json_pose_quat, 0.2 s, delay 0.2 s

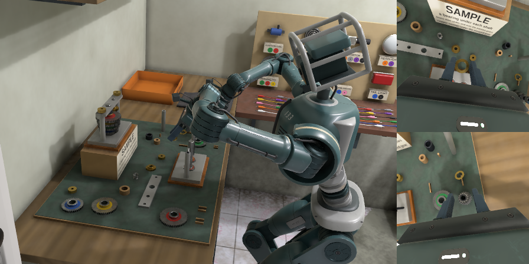R 467 -239 100, 56 7 -82, 13 -99 1, 43. L 508 60 153, 56 7 -83, 13 -99 0, 33. Base. Camera 134 1255 825, 20 -86 -46, -96 -27 8
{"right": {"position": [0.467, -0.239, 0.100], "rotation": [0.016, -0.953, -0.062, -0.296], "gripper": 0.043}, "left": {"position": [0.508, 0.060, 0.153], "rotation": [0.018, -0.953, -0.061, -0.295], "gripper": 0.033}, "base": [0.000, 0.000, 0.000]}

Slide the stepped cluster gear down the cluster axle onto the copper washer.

{"left": {"position": [0.442, 0.072, 0.185], "rotation": [0.019, -0.954, -0.061, -0.293], "gripper": 0.000}}
